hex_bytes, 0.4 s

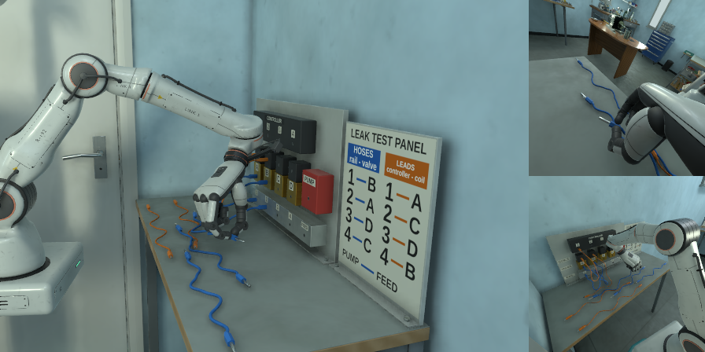R -73 383 1048, 18 97 -17, -68 0 -73, 0, tips 24 53 155, 26 79 157, 9 62 98, -14 58 88, -31 56 79. Base. Camera 436, 0 21 98, 100 -2 0

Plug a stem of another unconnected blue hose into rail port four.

7DD6656C394086C350FFF80581B7EA8057E47EB8018007F47FB8087E580780D7F7800800800
